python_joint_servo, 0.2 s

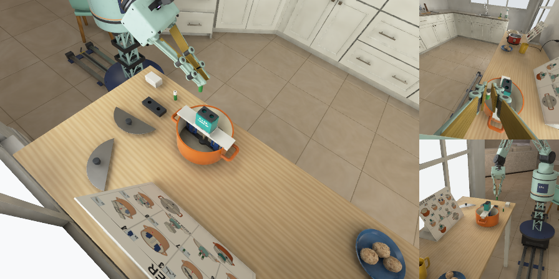R joints 32 43 107 106 34 39, 914 -338 1098, 74 18 -64, 22 -98 -2, 12. Torso joints 235. Base. Camera 1190 -725 1539, -23 45 -86, 78 61 12
arm.servo_j([0.561, 0.756, 1.876, 1.844, 0.602, 0.687])
arm.gripper.move(0.012)
torso.move(0.235)
base.move(0.000, 0.000, 0.000)

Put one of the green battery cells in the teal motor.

arm.servo_j([0.532, 0.741, 1.807, 1.892, 0.511, 0.774])
arm.gripper.move(0.000)
